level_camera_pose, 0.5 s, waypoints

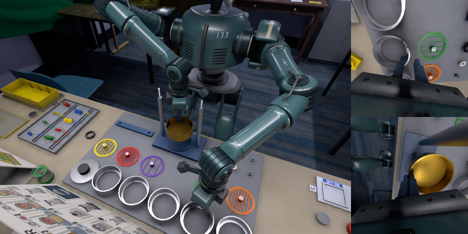R 4 535 539, 0 100 1, 1 1 -100, 3. L 84 602 246, 0 100 1, 67 -1 75, 24. Base. Camera 672, -1 70 71, 100 2 0
R501634385500600501501501400003 L521650312500600501567499575024 B500500500

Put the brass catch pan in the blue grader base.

R503648390500600500490500401000
